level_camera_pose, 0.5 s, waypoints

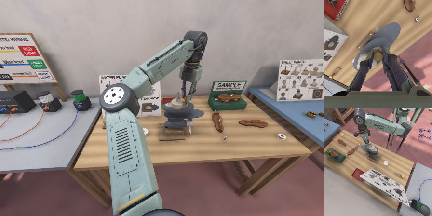R 127 318 520, 0 100 0, 74 0 -67, 23. Base. Head 2 37. Camera 1362, 0 60 80, 100 0 0
R532579380500600500574500433023 B500500500 E500500

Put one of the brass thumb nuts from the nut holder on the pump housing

R532580380500600500593500463039
